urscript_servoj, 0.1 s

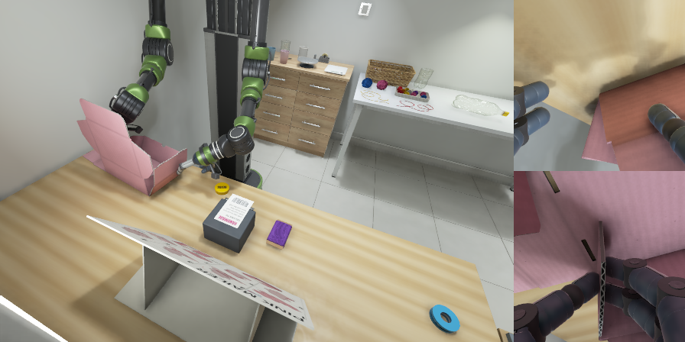R joints -22 16 66 -41 -98 -38, 568 -135 56, 34 -13 -93, 37 93 0, 0, tips 0 -6 143, 12 9 147, -12 6 145. L joints 17 2 73 70 -67 121, 495 161 52, -3 -63 -77, 86 -41 30, 79, tips 0 49 146, 12 -48 146, -12 -48 147. Torso joints 706. Base. Camera 1028 608 619, -72 -26 -64, -39 92 7
servoj([-0.3889, 0.2805, 1.1523, -0.7195, -1.7153, -0.6704]) # right
rq_move(255) # right
set_thumb([0.000, -0.006, 0.143]) # right
set_index([0.012, 0.009, 0.147]) # right
set_middle([-0.012, 0.006, 0.145]) # right
servoj([0.2941, 0.0429, 1.2771, 1.2246, -1.1765, 2.1067]) # left
rq_move(94) # left
set_thumb([0.000, 0.049, 0.146]) # left
set_index([0.012, -0.048, 0.146]) # left
set_middle([-0.012, -0.048, 0.147]) # left
set_torso([0.706])
set_base([0.000, 0.000, 0.0000])

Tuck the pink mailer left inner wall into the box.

servoj([-0.3845, 0.2924, 1.1068, -0.7114, -1.7001, -0.6661]) # right
set_thumb([0.000, 0.019, 0.127]) # right
set_index([0.012, -0.016, 0.133]) # right
set_middle([-0.012, -0.015, 0.135]) # right
servoj([0.2633, -0.0493, 1.3647, 1.3162, -1.0394, 2.0919]) # left
set_index([0.012, -0.048, 0.147]) # left
set_base([0.000, 0.000, -0.0002])
